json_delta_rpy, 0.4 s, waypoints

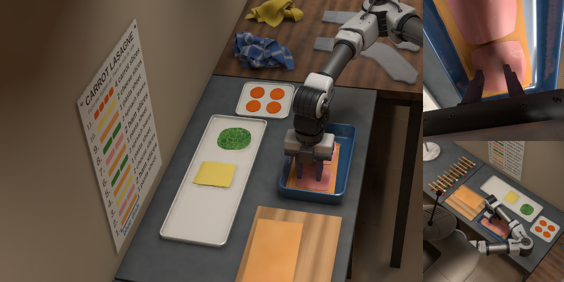R 614 80 830, 0 -2 -100, -100 0 0, 36. Base. Camera 404 1284 1980, 27 -72 -64, -96 -28 -9

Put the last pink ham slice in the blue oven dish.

{"arm": {"position": {"x": 1.3, "y": -0.8, "z": 18.5}, "rotation": {"roll": -0.1, "pitch": 0.1, "yaw": 0.0}, "grip": 0.33}}
